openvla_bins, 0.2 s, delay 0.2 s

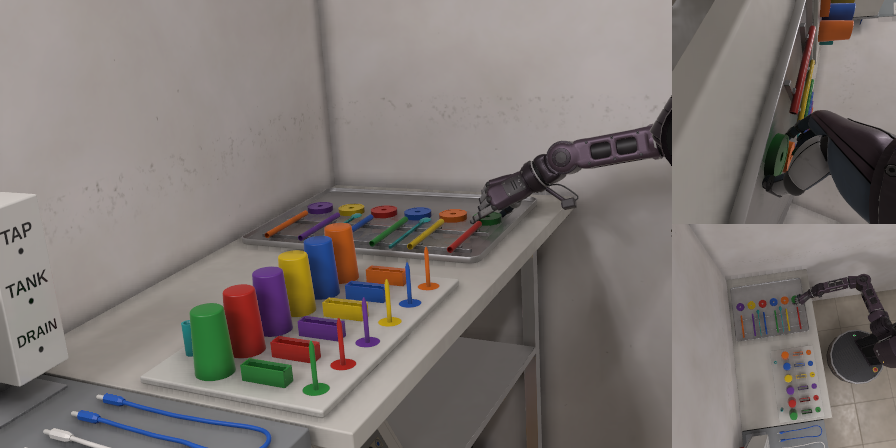R 317 -16 1811, -24 46 86, -91 20 -36, 35, tips 13 10 104, 13 79 106, 5 37 63, -8 33 56, -18 33 50. Base. Camera 555, -9 -95 -29

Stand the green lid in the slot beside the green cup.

128 128 128 128 128 128 57 128 129 128 128 127 128 128 128 127 128 128 128 129 128 127 128 128 128
